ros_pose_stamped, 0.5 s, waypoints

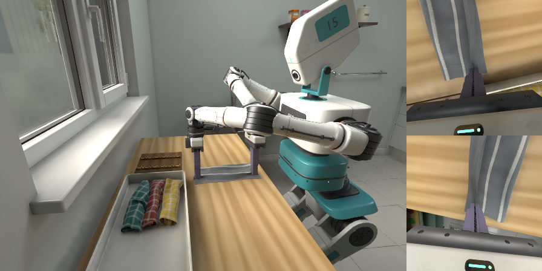R 283 6 19, -1 14 -99, 2 -99 -14, 2. L 526 9 19, 0 14 -99, -1 99 14, 2. Base. Camera 561 803 485, -7 -94 -34, -100 8 -1
right_pose: {position: {x: 0.2829, y: 0.0055, z: 0.0189}, orientation: {x: -0.997, y: -0.009, z: 0.003, w: 0.072}}
right_gripper: {position: 0.0023}
left_pose: {position: {x: 0.5258, y: 0.0089, z: 0.0187}, orientation: {x: 0.008, y: -0.997, z: -0.071, w: 0.001}}
left_gripper: {position: 0.0022}
base: {forward: 0.0000, left: 0.0000, turn_left: 0.000}

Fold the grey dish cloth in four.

right_pose: {position: {x: 0.2827, y: 0.0089, z: 0.0155}, orientation: {x: -1.000, y: -0.010, z: 0.002, w: 0.011}}
right_gripper: {position: 0.0123}
left_pose: {position: {x: 0.5266, y: 0.0117, z: 0.0149}, orientation: {x: 0.007, y: -1.000, z: -0.007, w: -0.001}}
left_gripper: {position: 0.0122}
